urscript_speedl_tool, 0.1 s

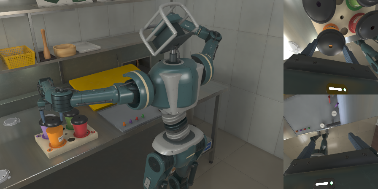R 183 467 1682, 0 100 0, 79 0 61, 110. L -496 705 1189, 0 100 0, 99 0 14, 82. Base. Camera 902, -1 43 90, 100 2 0

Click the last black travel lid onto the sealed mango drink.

speedl(in_tool([0.000, 0.000, 0.000, 0.00, 0.00, 0.00]), a=5) # right
rq_move(0) # right
speedl(in_tool([0.000, 0.000, 0.041, 0.00, 0.00, 0.00]), a=5) # left
rq_move(76) # left
set_base([0.000, 0.000, 0.00])
